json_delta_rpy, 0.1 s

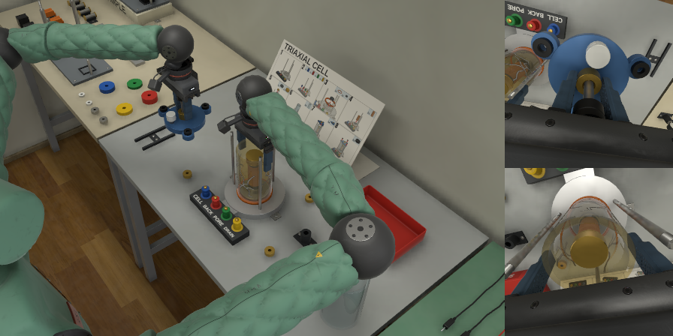R 758 117 165, 0 0 -100, 5 100 0, 100. L 668 303 253, 0 0 -100, 5 100 0, 32. Base. Camera 82 -666 1151, 46 54 -71, 76 -65 -1

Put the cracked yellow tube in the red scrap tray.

{"right": {"position": {"x": -0.4, "y": 0.0, "z": 6.8}, "grip": 0.82}, "left": {"position": {"x": 0.3, "y": 0.1, "z": -0.2}, "grip": 0.00}}
